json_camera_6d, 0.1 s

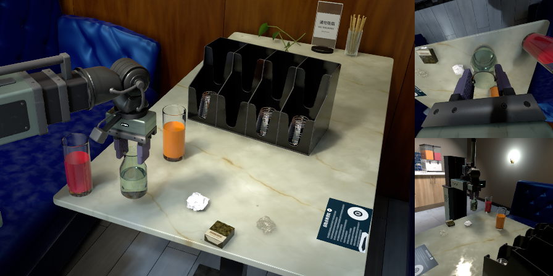R -166 34 1067, -5 86 51, -93 -23 29, 42. Base. Camera 752, 5 -86 -51
{"arm": {"position": [-0.166, 0.034, 1.067], "rotation": [-0.365, 0.465, -0.806, -0.930, -0.225, 0.291], "gripper": 0.042}, "base": [0.000, 0.000, 0.000]}

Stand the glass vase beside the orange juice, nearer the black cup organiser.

{"arm": {"position": [-0.144, 0.026, 1.082], "rotation": [-0.365, 0.466, -0.806, -0.930, -0.226, 0.291], "gripper": 0.032}, "base": [0.000, 0.000, 0.000]}
